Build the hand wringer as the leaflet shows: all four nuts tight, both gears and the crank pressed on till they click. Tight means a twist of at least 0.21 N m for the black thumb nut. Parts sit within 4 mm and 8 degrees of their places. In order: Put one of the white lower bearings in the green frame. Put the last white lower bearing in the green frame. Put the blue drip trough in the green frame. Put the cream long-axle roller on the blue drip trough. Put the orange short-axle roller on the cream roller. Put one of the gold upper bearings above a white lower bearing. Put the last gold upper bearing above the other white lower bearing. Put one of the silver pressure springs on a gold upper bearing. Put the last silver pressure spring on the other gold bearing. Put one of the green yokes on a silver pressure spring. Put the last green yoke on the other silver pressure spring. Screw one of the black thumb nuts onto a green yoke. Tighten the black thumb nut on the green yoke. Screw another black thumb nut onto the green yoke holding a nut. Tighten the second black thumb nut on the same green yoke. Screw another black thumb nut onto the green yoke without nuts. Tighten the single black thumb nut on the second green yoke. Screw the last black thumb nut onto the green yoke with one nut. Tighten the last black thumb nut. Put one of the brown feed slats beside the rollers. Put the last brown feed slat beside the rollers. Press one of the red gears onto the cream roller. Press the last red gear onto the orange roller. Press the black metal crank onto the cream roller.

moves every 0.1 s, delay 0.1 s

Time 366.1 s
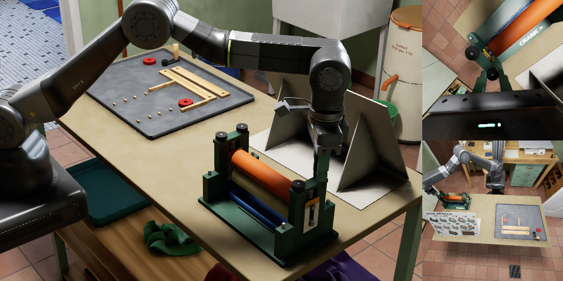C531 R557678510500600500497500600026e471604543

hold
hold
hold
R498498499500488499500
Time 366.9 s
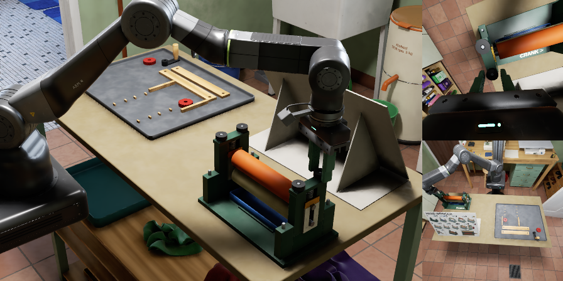C531 R557678511500600500440500580035e471604543

R498499500500448500500
R498499501500448500500
R498499501500449500500
R498499500500449500500
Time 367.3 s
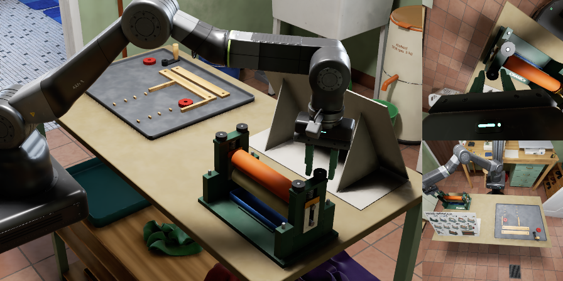C531 R557678511500600500401500515035e471604543

R499499500500448500500
R499499500500448500500
R498499500500448500500
R498499500500449500500
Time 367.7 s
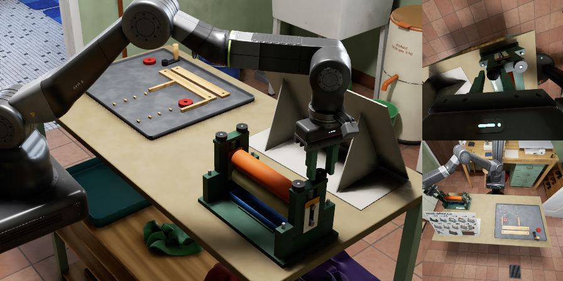C531 R557678511500600500420500441035e471604543

R498498500500449499500
R499499501500448499500
R499499500500448500500
R499499500500449500500
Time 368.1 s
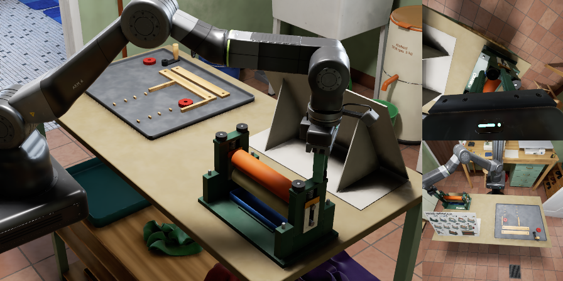C531 R557678511500600500485501401035e471604543

R498499500500449500500
R498498500499448500500
R498499500499448499500
R498499501500448499500
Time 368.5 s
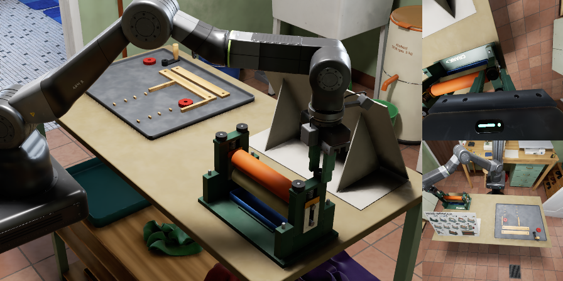C531 R557678511500600500558500419035e471604543

R498499500500449500500
R499499500500449500500
R499499500500448500500
R499498500500448500500
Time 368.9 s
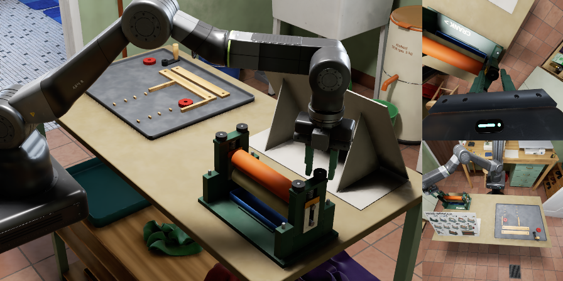C531 R557678511500600501599500483035e471604543

R498499500500449499500
R498499501500449499500
R498498501499448500500
R499499500499448500500
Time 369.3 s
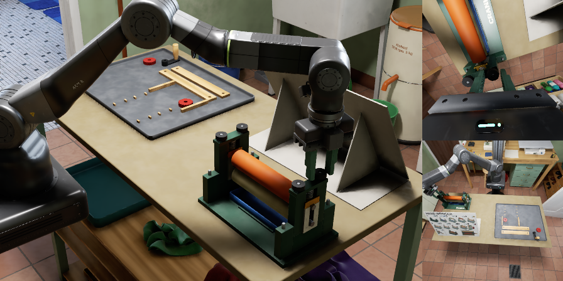C531 R557678511500600500582500558035e471604543

R499500500500449500500
R498499500500460499500
R498498500500481499500
R498498500500495500500
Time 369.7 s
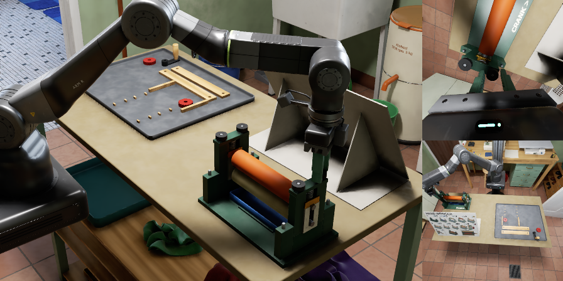C531 R557678511501600500539500592035e471603543

hold
R499499500500501500465
hold
hold
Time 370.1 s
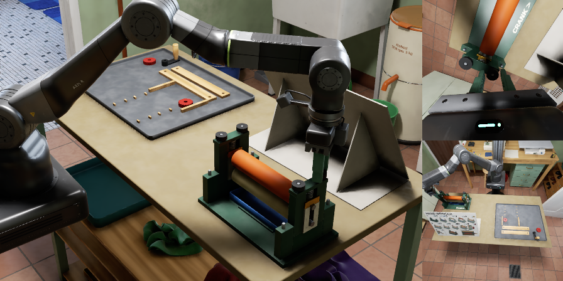C531 R557678511500600500539500592027e471604543

hold
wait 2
R499499501500511500500
R499499501500532500500
R499499501500547500500
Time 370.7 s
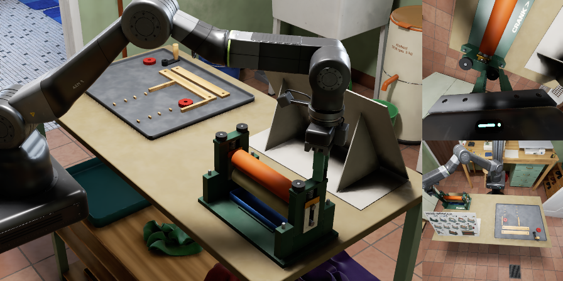C531 R557678511500600500551500586026e471604543

R498499501500551500500
R498499501500551500500
R498499500500552500500
R498499500500552500500
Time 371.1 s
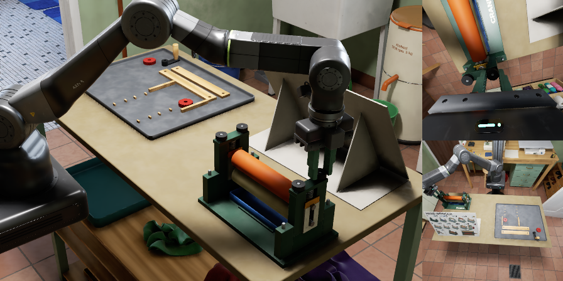C531 R557678511500600500596500527026e471604543

R498499501500552500500
R498499501500551500500
R498499501501551500500
R498499501500552500500
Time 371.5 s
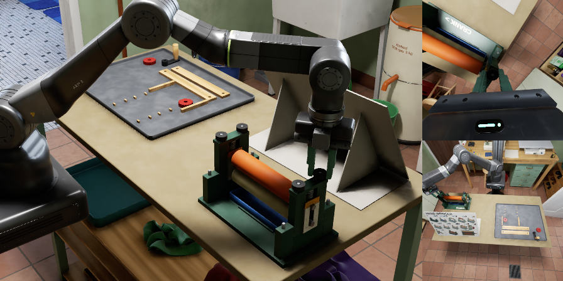C531 R557678511500600500587500452026e471604543

R498499501500552500500
R498499501500552500500
R498499501500552500500
R498499501500551500500
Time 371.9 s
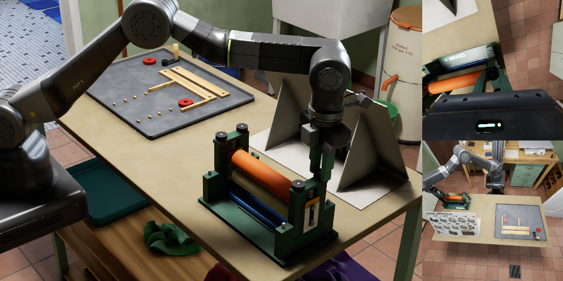C531 R557678511500600500527500404026e471604543

R498499501500551500500
R498499501500552500500
R498499501500552500500
R498499501500552500500
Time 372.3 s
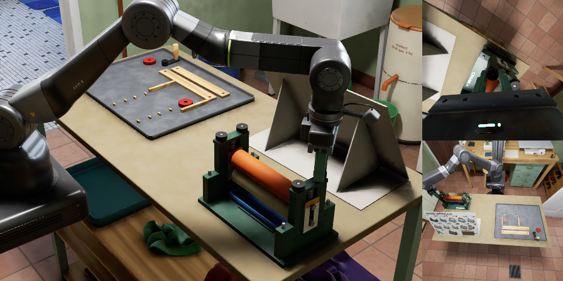C531 R557678510500600500444500417026e471604543

R498499501500551500500
R498499501500551500500
R498499501500552500500
R498499501500552500500
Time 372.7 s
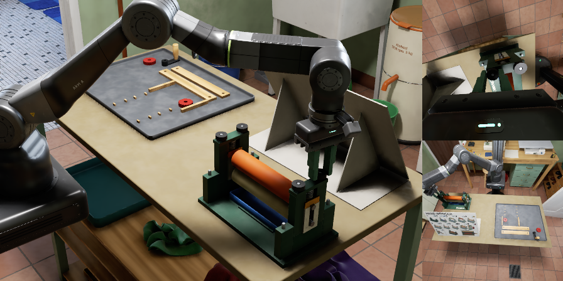C531 R557678510500600500404500471026e471604543

R498499501500552500500
R498499501500552500500
R498499501500551500500
R498499501500551500500
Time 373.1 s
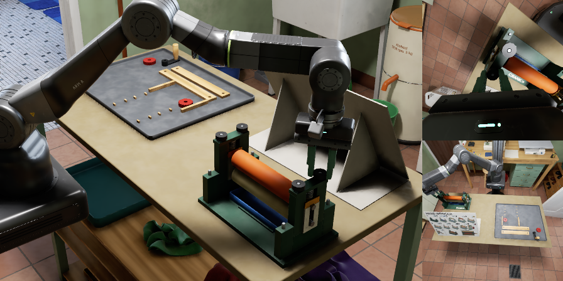C531 R557678510500600500412500547026e471604543

R498499501500552500500
R499499501500552500500
R499499501500552500500
R499499501500540500500
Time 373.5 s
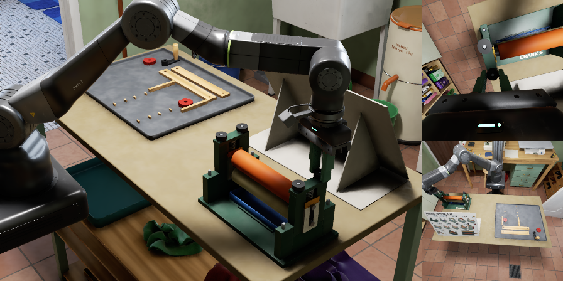C531 R557678510500600500470500595026e471604543

R499499501500519500500
hold
hold
R499499501500500500510
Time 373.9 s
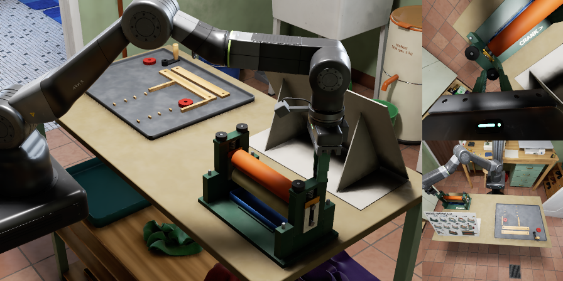C531 R557678511500600500497500600026e471604543

R499499501500500499508
hold
R498499500500499500500
R498499500500496500500
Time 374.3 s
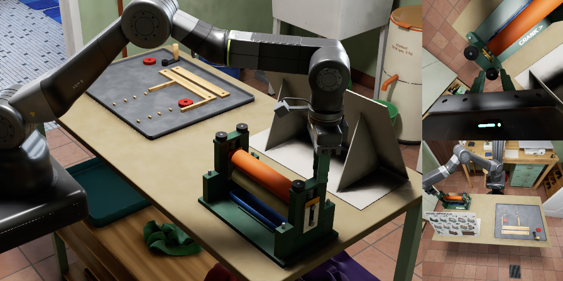C531 R557678511500600500497500600034e471604543

R498499500500478500500
R498499500500459500500
R499499500500450500500
R499499500500448500500
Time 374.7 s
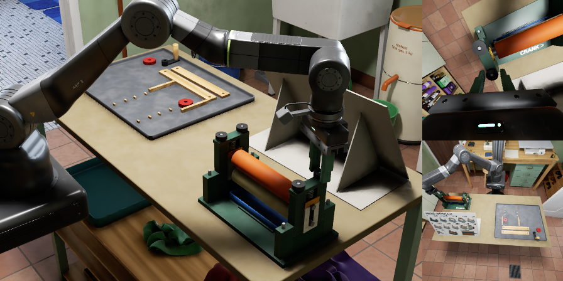C531 R557679511500600500448500585034e471604543

R498499500500448500500
R498499500500449500500
R499498500500449500500
R499499500500448500500
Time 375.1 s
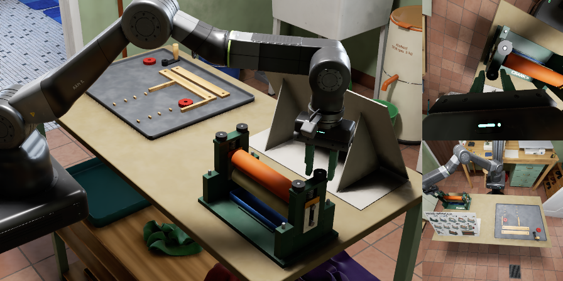C531 R557678511500600500403500524034e471604543

R498499500500448499500
R498499500500449499500
R498498500500449500500
R499499501500448500500
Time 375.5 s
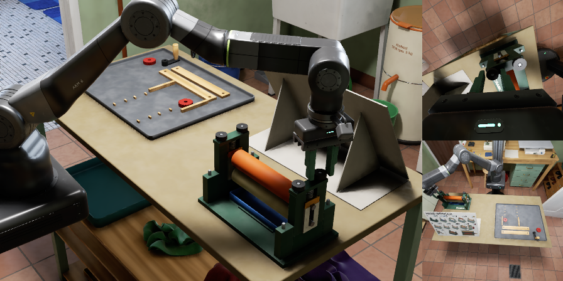C531 R557678511500600500414501449034e471604543

R499499501500448500500
R498499500500449500500
R498499500500449500500
R498499500499448500500
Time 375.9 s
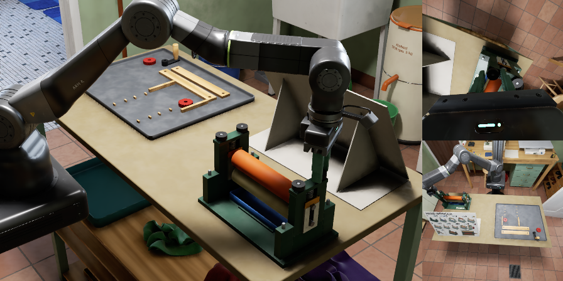C531 R557678511500600501474501403034e471604543

R499499500499448499500
R499499501500448500500
R498499500500449500500
R498499500500449500500
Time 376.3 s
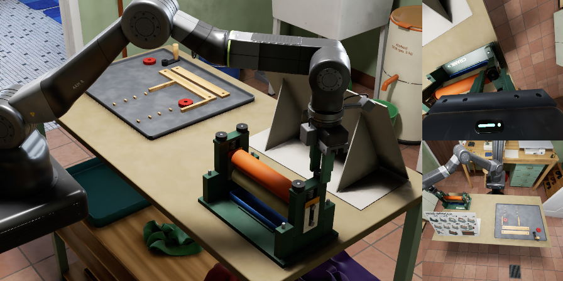C531 R557679511500600500550500413034e471604543

R498498500500448500500
R499499500500448500500
R499499500500449499500
R498499500500449499500
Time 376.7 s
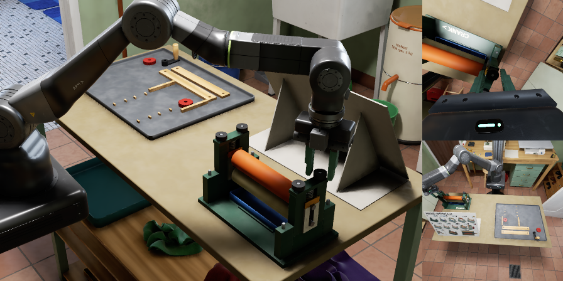C531 R557679511500600500596500473034e471604543

R498498500500448500500
R499499501499448500500
R499499501500449499500
R498499500500449499500
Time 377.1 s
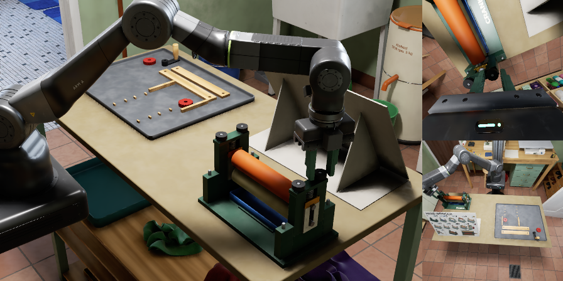C531 R557679511500600500587500549034e471604543

R498499499500448500500
R499499500500452500500
R499499501500470500500
hold
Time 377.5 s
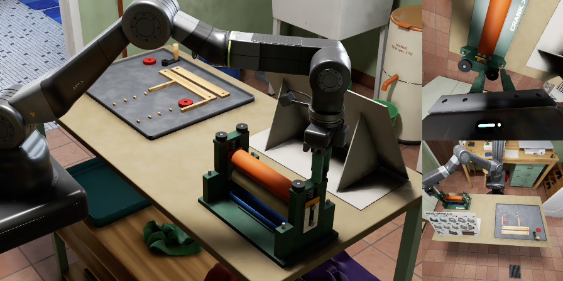C531 R557679511500600500539500592034e471604543

hold
R498499500500500499465
hold
R499498500500500500500
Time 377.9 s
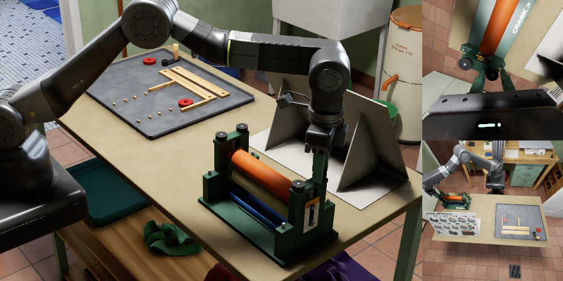C531 R557679511501600500539499592034e471603543

hold
hold
hold
R499499500500504500500
R499499500500522500500
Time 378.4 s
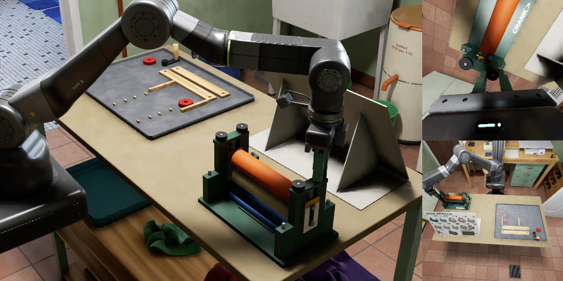C531 R557678511500600500540500592027e471604543

R499499500500541500500
R499499500500550500500
R499499500500552500500
R499499500500552500500
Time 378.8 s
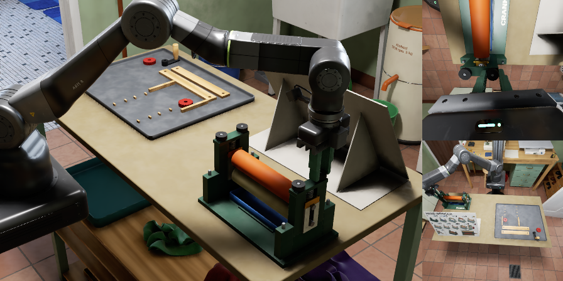C531 R557678511500600500584500554027e471604543

R499499500500552500500
R499499500500552500500
R498499500500552500500
R498499500500552500500
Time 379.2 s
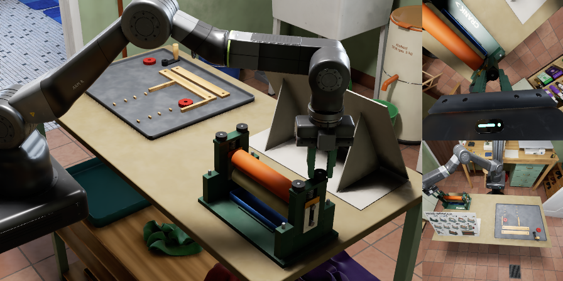C531 R557678511501600500598499479027e471604543

R498499500500552500500
R498499500500552500500
R498499500501552500500
R498499500501551500500
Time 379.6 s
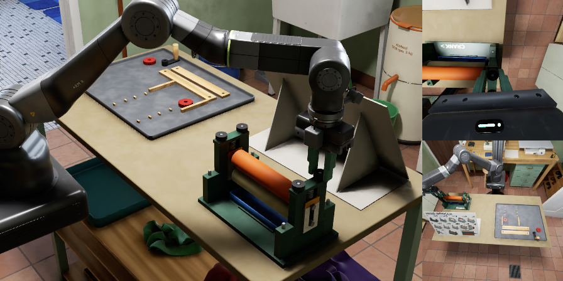C531 R557678511501600500554500416027e471604543

R498499501501551500500
R498499501501552500500
R498499501501552500500
R498499501501552500500
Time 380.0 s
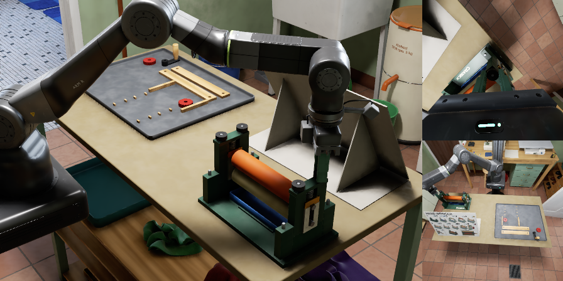C531 R557679510501600500479500402027e471603543

R498499501501552500500
R498499501501551500500
R498499501501551500500
R498499501501552500500
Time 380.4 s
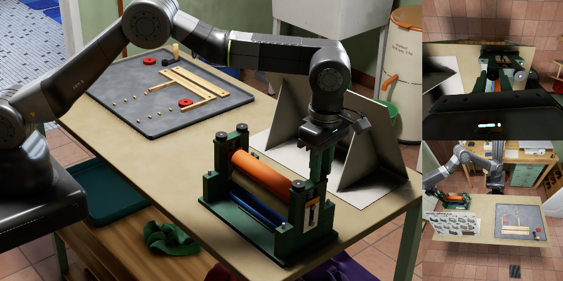C531 R557679510500600499417500445027e471604543

R498499501501552500500
R498499501501552499500
R498499501501552499500
R498499501500551500500
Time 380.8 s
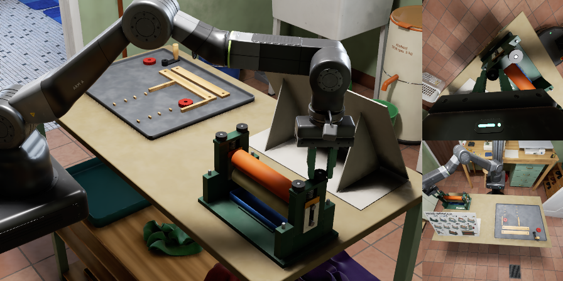C531 R557679510500600500402500520027e471604543

R499499501500551500500
R499499501500552500500
R499499501500552500500
R499499501500551500500
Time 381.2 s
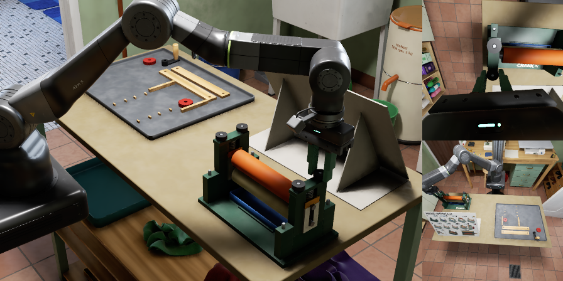C531 R557679510500600500444500583027e471604543

R499499501500548500500
R499499501500530499500
R499499501500511499500
hold
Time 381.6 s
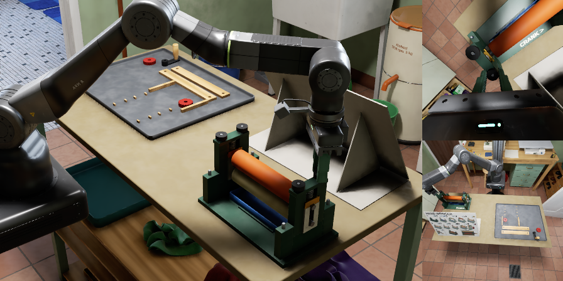C531 R557679510500600500496500600027e471604543

hold
R499499501500499500510
R499499501500499500508
hold
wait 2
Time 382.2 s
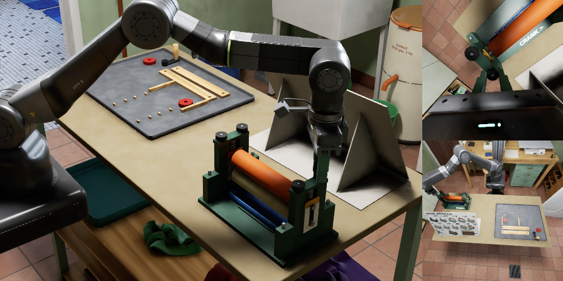C531 R557679511500600500497500600034e471604543

hold
R498499500500497500500
R498499500500479500500
R498499500500460500500
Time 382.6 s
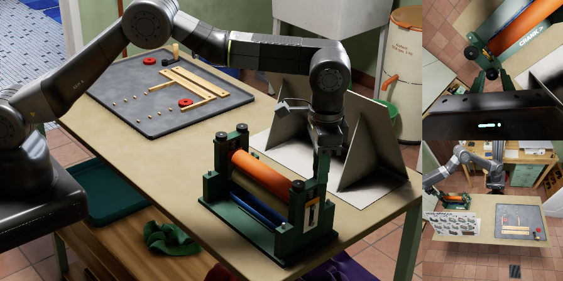C531 R557679511500600500491500600035e471604543

R499499500500452499500
R499498500500451499500
R498498500500450500500
R498499500500450500500
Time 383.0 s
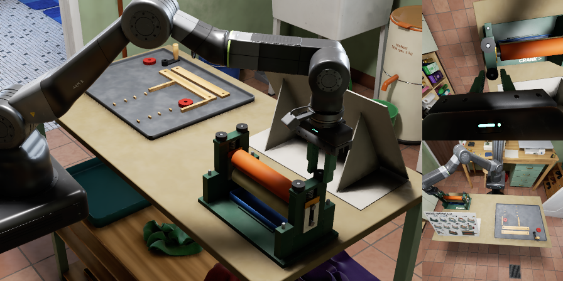C531 R557679511501600500428500569035e471603543

R499499500500450500500
R499499500500450500500
R498499500500450500500
R498499500500451500500
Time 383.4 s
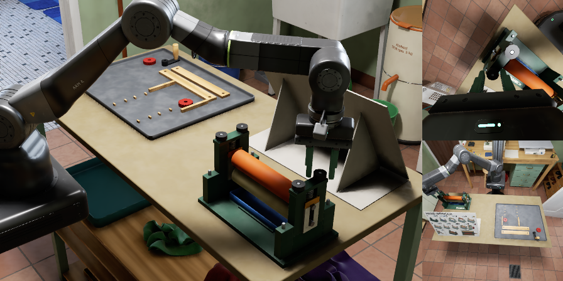C531 R557679511500600500400500500035e471604543

R498498500500451500500
R499499500500450500500
R499499501500450500500
R498499501500450500500
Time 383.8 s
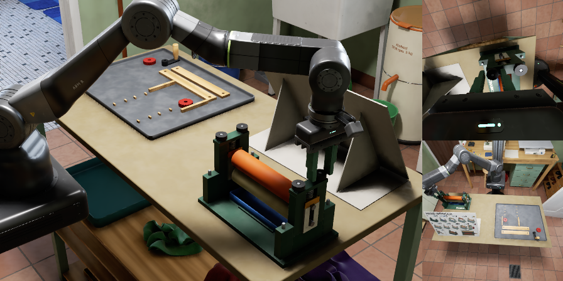C531 R557679511500600500427500432035e471604543

R498499500500450499500
R498499500500450499500
R498499500499450500500
R499499500499454500500
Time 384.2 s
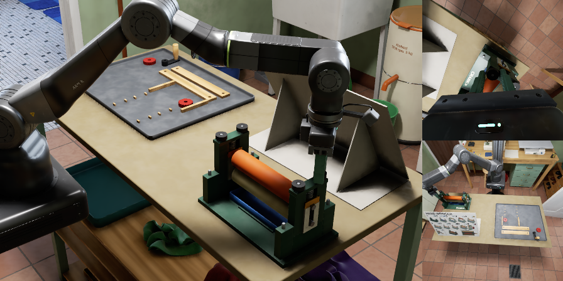C531 R557679511501600500493500400035e471604543

R499499500500471500500
hold
hold
R498498501500500500465
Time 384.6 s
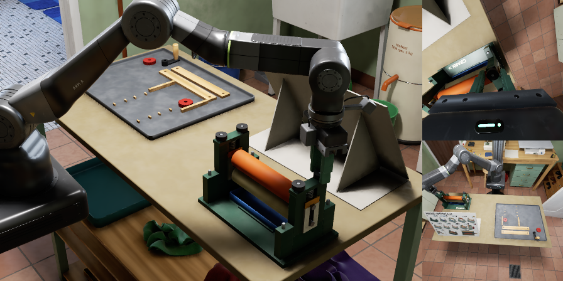C531 R557679511500600500528500404035e471604543

hold
R499499500
hold
hold
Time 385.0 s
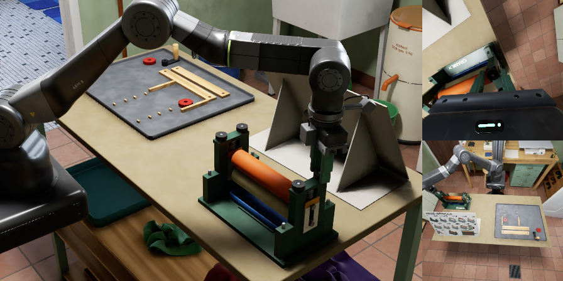C531 R557679511500600500528500404026e471604543

hold
R498499501500504500500
R498499501500523500500
R498499501500543500500
